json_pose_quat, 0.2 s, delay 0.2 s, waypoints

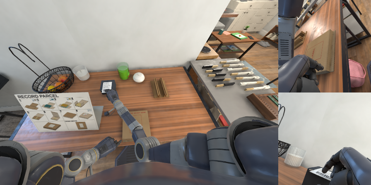R 552 221 77, 62 57 -55, 60 10 79, 15, tips 15 26 124, 15 68 125, 7 43 75, -10 40 66, -21 39 59. L 168 149 56, 19 0 -98, -46 88 -9, 68, tips 15 11 123, 15 -100 126, 6 -44 74, -10 -40 67, -21 -39 60. Base. Camera 102 -5 711, 57 -5 -82, -9 -100 0
{"right": {"position": [0.552, 0.221, 0.077], "rotation": [0.114, 0.483, 0.734, 0.463], "gripper": 0.015, "thumb": [0.015, 0.026, 0.124], "index": [0.015, 0.068, 0.125], "middle": [0.007, 0.043, 0.075], "ring": [-0.010, 0.040, 0.066], "little": [-0.021, 0.039, 0.059]}, "left": {"position": [0.168, 0.149, 0.056], "rotation": [0.095, -0.241, 0.966, -0.023], "gripper": 0.068, "thumb": [0.015, 0.011, 0.123], "index": [0.015, -0.100, 0.126], "middle": [0.006, -0.044, 0.074], "ring": [-0.010, -0.040, 0.067], "little": [-0.021, -0.039, 0.060]}, "base": [0.000, 0.000, 0.000]}

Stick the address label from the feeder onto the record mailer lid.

{"right": {"position": [0.573, 0.221, 0.077], "rotation": [0.112, 0.481, 0.738, 0.460], "gripper": 0.007, "thumb": [0.015, 0.030, 0.124], "index": [0.015, 0.061, 0.125], "little": [-0.021, 0.039, 0.058]}, "left": {"position": [0.168, 0.149, 0.055], "rotation": [0.094, -0.235, 0.967, -0.021], "index": [0.015, -0.104, 0.124]}, "base": [0.001, 0.000, 0.000]}
